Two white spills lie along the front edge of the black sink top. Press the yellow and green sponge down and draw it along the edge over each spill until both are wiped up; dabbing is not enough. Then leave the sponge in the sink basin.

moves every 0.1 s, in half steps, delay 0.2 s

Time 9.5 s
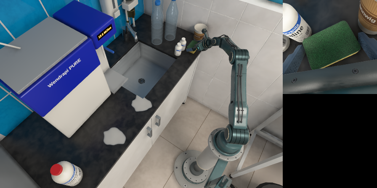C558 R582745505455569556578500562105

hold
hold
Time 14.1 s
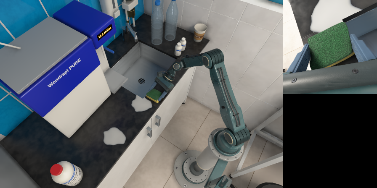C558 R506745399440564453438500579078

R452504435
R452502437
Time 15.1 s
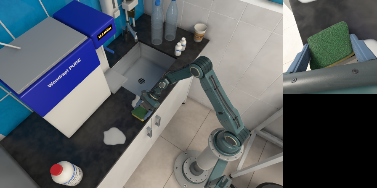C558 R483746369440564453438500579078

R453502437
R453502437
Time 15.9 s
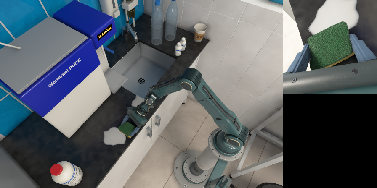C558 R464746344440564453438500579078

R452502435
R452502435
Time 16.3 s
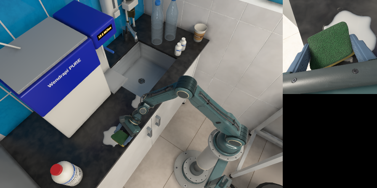C558 R455746331440564453438500579078

R452502437
R452504437
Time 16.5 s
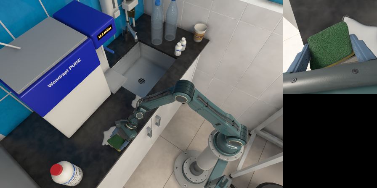C558 R449746324440564453438500579078

R451502439
R448502444
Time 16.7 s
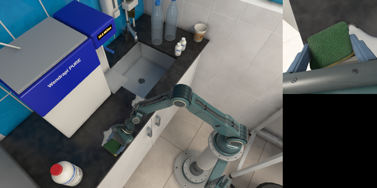C558 R446746319440564453438500579078

R440502467
R434504494
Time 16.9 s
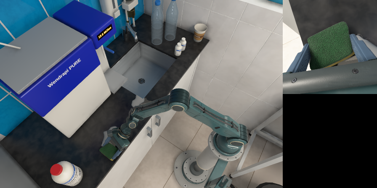C558 R441745313440564453438500579078

R433504523
R435502538
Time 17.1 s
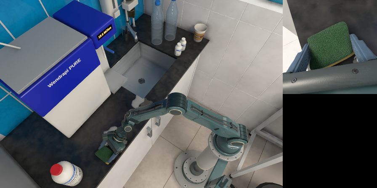C558 R435746311440564453438500579078

R447502541
R461502532
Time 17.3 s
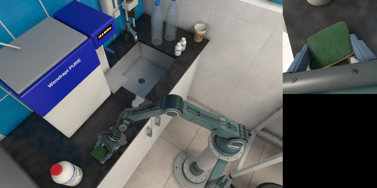C558 R429746313440564452438500578078

R479502518
hold
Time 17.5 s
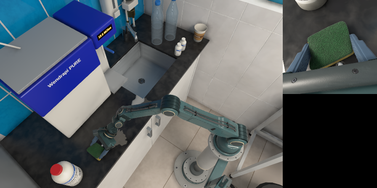C558 R424746317440564452438500578078

hold
R499504504
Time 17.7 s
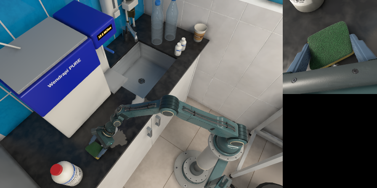C558 R422745318440564452438500578078

hold
R504504509500500500500
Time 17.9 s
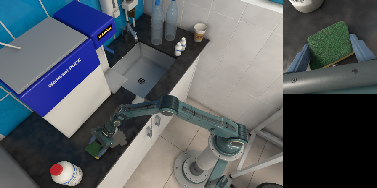C558 R422745318440564452438500578078

R511502521
R525502539
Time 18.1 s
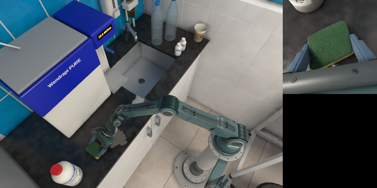C558 R422746318440564452438500578078

R538504556
R546504565
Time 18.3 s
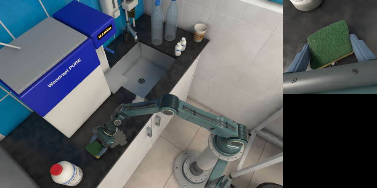C558 R424745320440564452438500578078

R549504570
R551502568
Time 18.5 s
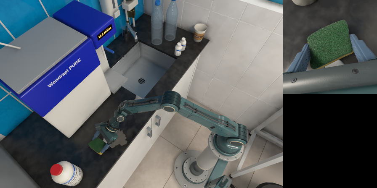C558 R429746327440564452438500578078

R551504568
R551504568
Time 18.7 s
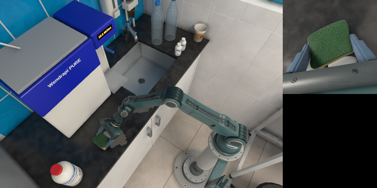C558 R432746332440564452438500578078

R551504570
R551502570
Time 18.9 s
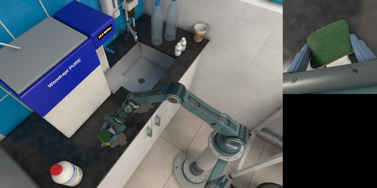C558 R438746340440564452438500578078

R549502570
R549504568
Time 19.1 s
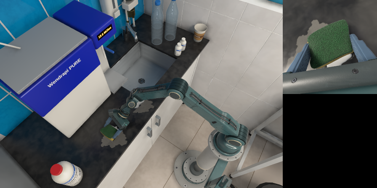C558 R443746346440564452438500578078

R551504568
R551502568
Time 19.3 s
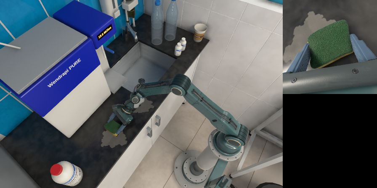C558 R447746351440564452438500578078

R551502568
R551504570
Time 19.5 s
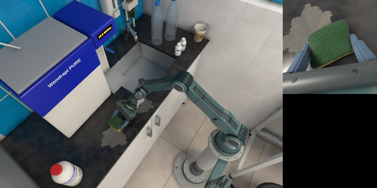C558 R452746357440564452438500578078

R551504570
R551504570
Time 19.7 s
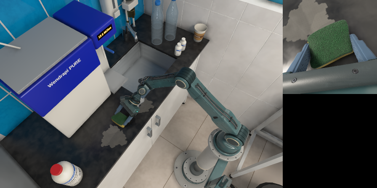C558 R458746365440564452438500578078

R551502568
R549502568
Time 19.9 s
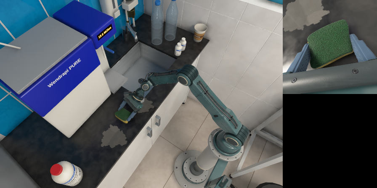C558 R461746370440564452438500578078

R551504568
R551504568
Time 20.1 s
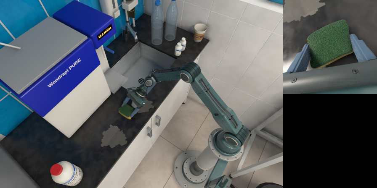C558 R466745376440564452438500578078

R551502570
R551502570
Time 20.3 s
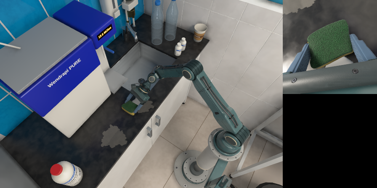C558 R471746383440564452438500578078

R551502568
R551504568
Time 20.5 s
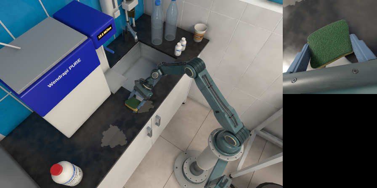C558 R476746389440564452438500578078

R551504568
R546500573500504498500
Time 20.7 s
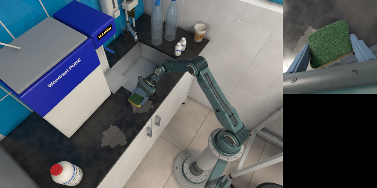C558 R480745395440564452438500578078

R541496584503510497500
R533492592503518495500
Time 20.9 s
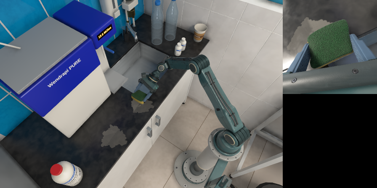C558 R485746402440564452438500578078

R525488599506524493500
R518486589506526493500
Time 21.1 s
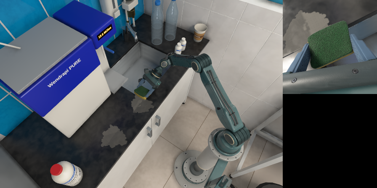C558 R489745410439565455441500581078

R511488566506520493500
R507492541503514497500
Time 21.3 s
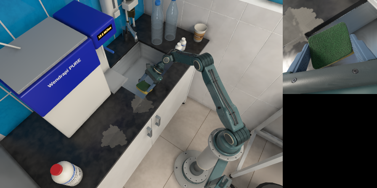C558 R491744420437567462448500586078

R504496519
R501498506500502500500
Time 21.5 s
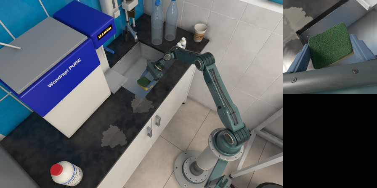C558 R492743425436569467454500589078

hold
hold
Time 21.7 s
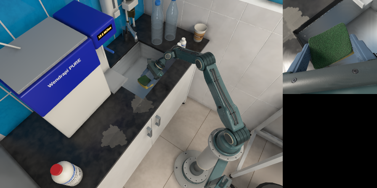C558 R492743427435569468456500590077

R494510509501504496500
R485520521502512492500
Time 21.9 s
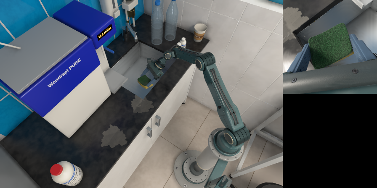C558 R492743427435569468456500590077

R473536537506522485500
R463548551507528481500
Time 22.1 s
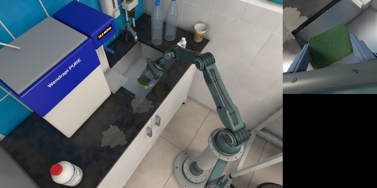C558 R492744428436570469457500590077

R457560558508532477500
R457568559508532477500
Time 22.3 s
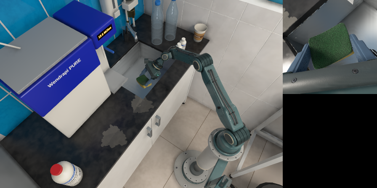C558 R488749433439576478467501594077

R454576553507530479500
R453586550505530479500
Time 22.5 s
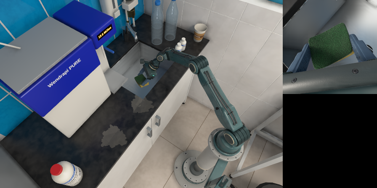C558 R484754438442580484475501597077

R454592544503528480500
R458594537502526482500
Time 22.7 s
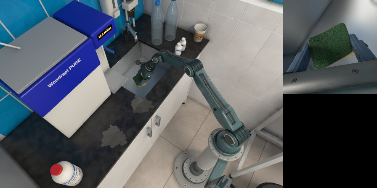C558 R480761443446584491485501599077

R469590527503518488500
R480582516502512492500
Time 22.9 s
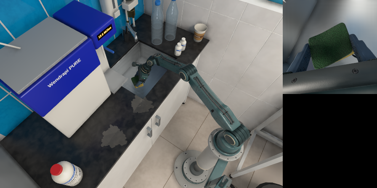C558 R476771447452588496494501600077

R492572508
R499564504
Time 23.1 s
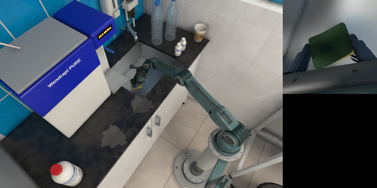C558 R472781450456590500501500600077

R508548502
R512534501
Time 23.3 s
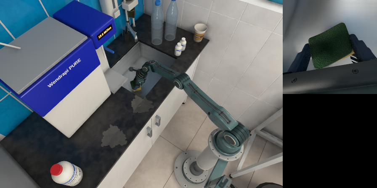C558 R472786450456590501502500600077

R511520498
hold
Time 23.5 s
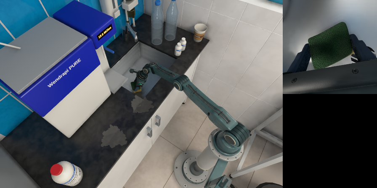C558 R473791450456590501502500600078

hold
R500502500
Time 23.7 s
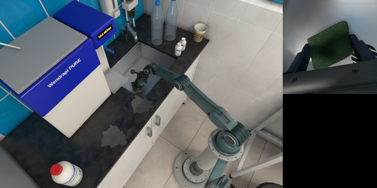C558 R474792450456590501502500600078

hold
hold
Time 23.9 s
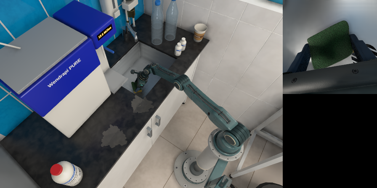C558 R474792450456590501502500600078

R500502498500500498532
hold
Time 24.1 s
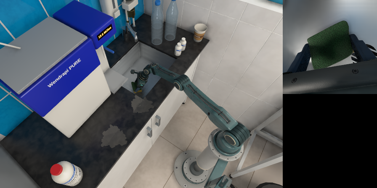C558 R474792450456590501502500600078

R500502500500500500500
R500502500
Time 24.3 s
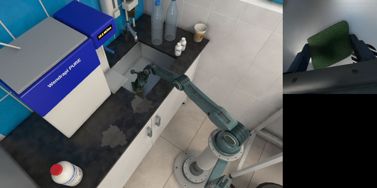C558 R474792450456590501502500600078

hold
hold
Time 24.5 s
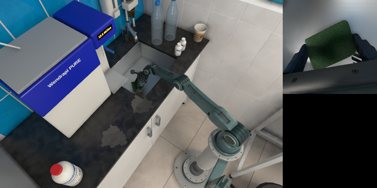C558 R474793450456590501502500600099

R500490500
R500476500
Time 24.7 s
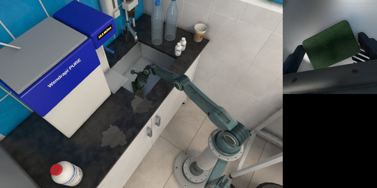C558 R474793450456590501502500600110

R504450499
R509424498
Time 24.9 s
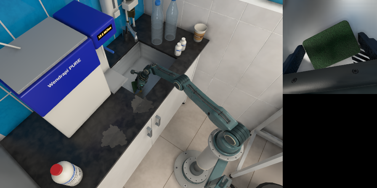C558 R474791450456590501502500600110

R517398496499500504500
R529388493499500506500
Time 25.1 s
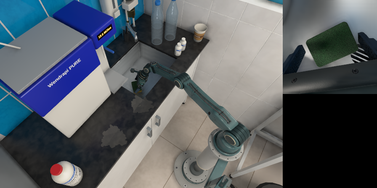C558 R474786450456590501502500600110

R539384491500500508500
R540382489500500508500
